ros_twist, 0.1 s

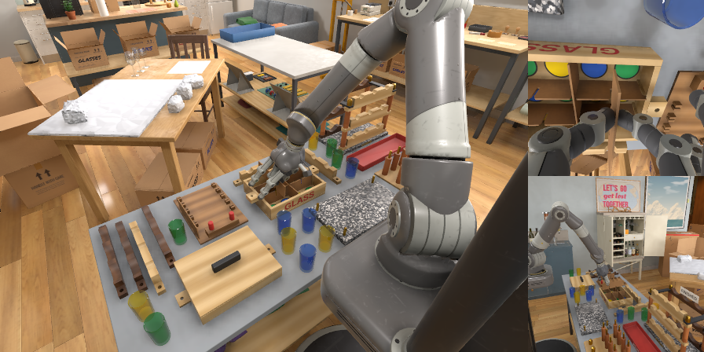R 574 -42 125, 31 10 -95, -1 99 10, 0, tips 0 -12 175, 30 94 176, 0 8 177, -30 96 176. Base. Camera -80 447 784, 66 -43 -62, -56 -82 -3

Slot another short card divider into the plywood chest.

twist: {linear: {x: -0.002, y: -0.003, z: -0.036}, angular: {x: 0.00, y: 0.00, z: 0.00}}
gripper: {position: 0.000}
thumb: {thumb_x: 0.000, thumb_y: 0.000, thumb_z: 0.000}
index: {index_x: 0.000, index_y: 0.000, index_z: 0.000}
middle: {middle_x: 0.000, middle_y: 0.000, middle_z: 0.000}
ring: {ring_x: 0.000, ring_y: 0.000, ring_z: 0.000}
cmd_vel: {linear: {x: 0.000, y: 0.000}, angular: {z: 0.00}}
